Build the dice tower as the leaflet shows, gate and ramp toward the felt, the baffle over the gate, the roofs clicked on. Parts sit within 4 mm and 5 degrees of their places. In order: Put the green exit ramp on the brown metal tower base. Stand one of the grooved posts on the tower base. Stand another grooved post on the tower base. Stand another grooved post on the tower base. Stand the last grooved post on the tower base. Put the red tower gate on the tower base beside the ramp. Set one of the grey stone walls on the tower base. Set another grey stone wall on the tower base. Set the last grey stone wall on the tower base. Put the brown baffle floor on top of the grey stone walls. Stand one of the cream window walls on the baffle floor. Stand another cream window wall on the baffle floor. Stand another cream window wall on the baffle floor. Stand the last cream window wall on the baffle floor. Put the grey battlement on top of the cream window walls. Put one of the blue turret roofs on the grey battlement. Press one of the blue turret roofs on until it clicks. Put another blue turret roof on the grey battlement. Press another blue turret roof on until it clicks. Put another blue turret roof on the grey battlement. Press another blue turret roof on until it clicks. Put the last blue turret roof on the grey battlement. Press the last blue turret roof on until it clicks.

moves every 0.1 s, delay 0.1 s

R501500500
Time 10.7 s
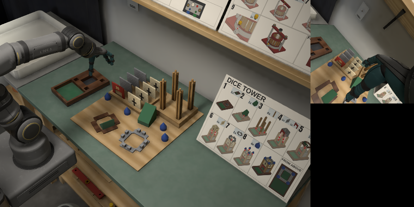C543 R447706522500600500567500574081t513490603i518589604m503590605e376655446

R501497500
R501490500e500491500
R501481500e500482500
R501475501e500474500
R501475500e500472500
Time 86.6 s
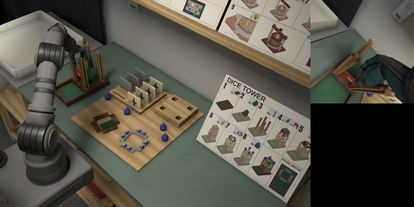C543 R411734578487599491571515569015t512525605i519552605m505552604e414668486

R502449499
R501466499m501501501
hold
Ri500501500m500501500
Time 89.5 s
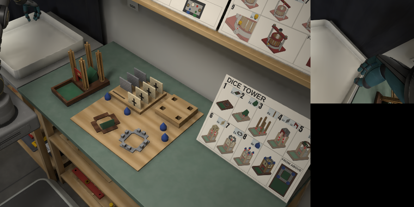C543 R348720642487599491571516569018t512524605i520555605m505555605e351666548

hold
hold
hold
hold
R511497493t500497500i500502500m500502500
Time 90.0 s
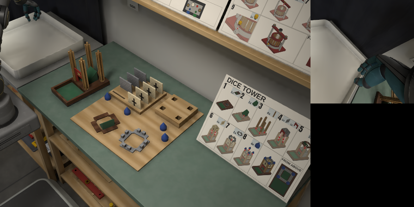C543 R348721642487599491571516569018t512524605i520555605m505555605e351666548

R522494486
R540490475501500499500
R552488466
R563488460501499498500
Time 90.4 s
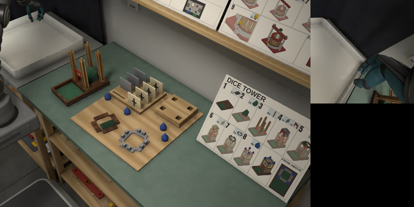C543 R360718634488599492571514569023t512521605i520557605m505557605e354660542

R569489456
R572491454501499498500
R573493453501499498500
R573495453501499498500
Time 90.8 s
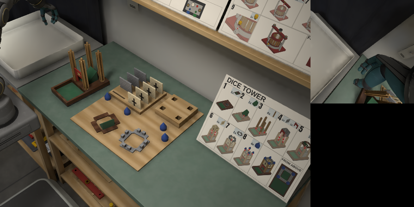C543 R380715622490599493570512570023t512521605i520557605m505557605e359652528

R573498453501499498500
R573500454502499498500
R574503453502499497500
R574506453
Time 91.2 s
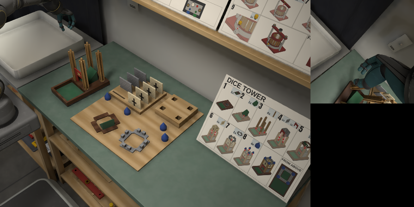C543 R403715607492600495569509571023t512521605i520557605m505557605e360648518

R573509454501499497500
R572512454501499498500
R572515454502499497500
R571519454e530509487
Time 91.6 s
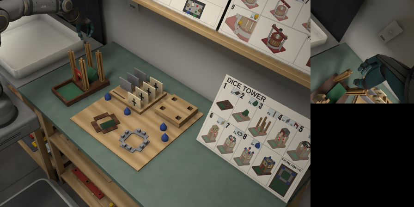C543 R429719590495600497569506572023t512521605i520557605m505557605e366649514

R570523455502499497500e535513486
R569529457
R567534458502499498500
R562541461502500498500
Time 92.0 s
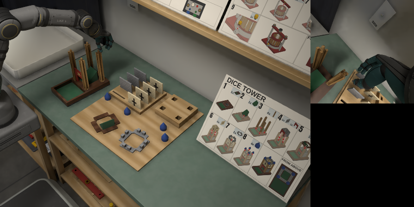C543 R448727578497600498568503573023t512521605i520557605m505557605e378654510

R555548465502500498500
R542551473501500498500
R529550481501499498500
R516542489
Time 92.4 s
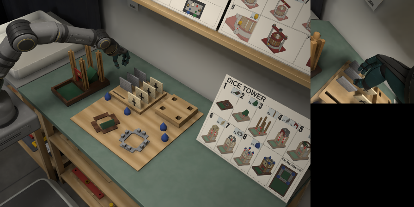C543 R464743568499600500568501573023t512521605i520557605m505557605e390663506

R507532495
R502519498
R500509500
hold
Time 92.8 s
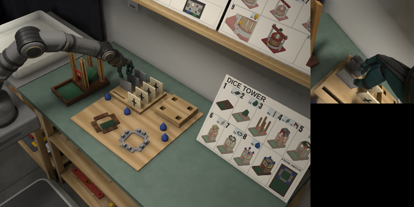C543 R465751567500600500567500574023t512521605i520557605m505557605e394667506

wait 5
R500500500
R499500500
hold
hold
hold
R500510501t500504500i500498500m500498500
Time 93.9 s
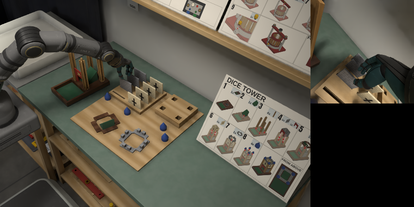C543 R465751567500600500567500574023t512521605i520557605m505557605e394667506

R500519501t501503500i501500500m500499500
R500525501t501507498i500498499m500498499
R500524501t500503500i500497500m500497500
R500516500t500503499i500499500m500499500
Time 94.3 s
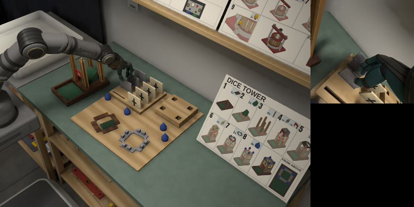C543 R465757568500600500567500574016t513526604i520555605m505555605e396670507

Rt500505499i500498500m500498500
Rt500498500i500500501m500501500
Rt500501500i500499500m500499500
Rt500497501i500499500
